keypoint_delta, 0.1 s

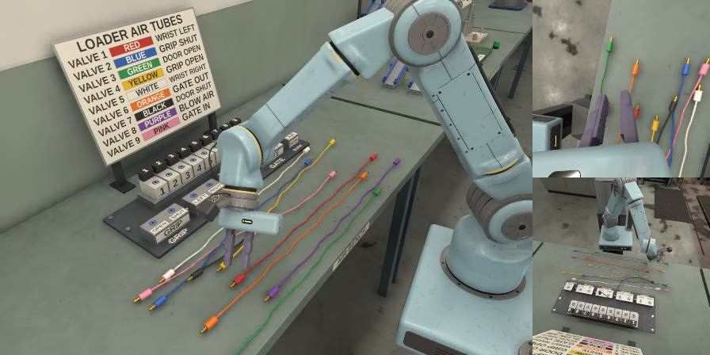R -76 501 481, -15 80 -58, -97 0 26, 19. Base. Camera 1472, -2 57 82, 100 3 0

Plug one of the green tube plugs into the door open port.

R513522477473486484476485494 B500500500
